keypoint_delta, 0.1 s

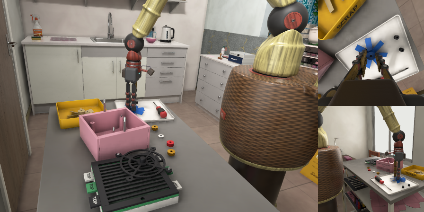R -96 392 971, 0 100 0, 20 0 98, 29. Camera 434, 3 37 93, 100 -7 0

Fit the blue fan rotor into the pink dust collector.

R500485500501500504498500495
